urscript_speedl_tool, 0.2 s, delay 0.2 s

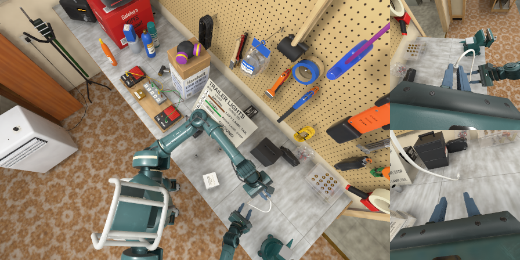R 292 1156 -75, 54 54 64, 76 2 -65, 40. L 317 885 -6, 57 67 -48, -77 23 -59, 10. Base. Camera 1274, 0 95 32, 100 0 0

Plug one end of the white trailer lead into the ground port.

speedl(in_tool([-0.016, -0.015, 0.063, -0.09, 0.01, 0.09]), a=5) # right
rq_move(161) # right
speedl(in_tool([0.094, 0.009, -0.084, 0.07, 0.24, -0.53]), a=5) # left
rq_move(255) # left
set_base([0.000, 0.000, 0.00])
